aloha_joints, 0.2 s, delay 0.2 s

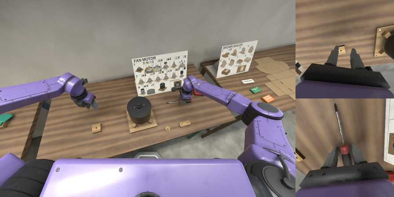R joints 68 45 90 81 52 86 -82, 543 -261 27, -1 0 -100, 100 9 -1, 46. L joints 145 69 21 123 73 80 13, 411 332 172, 0 0 -100, -11 -99 0, 38. Torso joints 836. Base. Head 0 57. Camera 120 0 719, 54 0 -84, 0 -100 0
[2.524, 1.213, 0.360, 2.138, 1.275, 1.388, 0.220, 0.41, 1.184, 0.793, 1.564, 1.415, 0.905, 1.496, -1.433, 0.49, 0.836, 0.000, 0.000, 0.000, 0.002, 1.001]

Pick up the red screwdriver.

[2.523, 1.213, 0.360, 2.138, 1.275, 1.388, 0.220, 0.41, 1.162, 0.779, 1.560, 1.389, 0.907, 1.465, -1.427, 0.49, 0.836, 0.000, 0.000, 0.000, 0.002, 0.999]
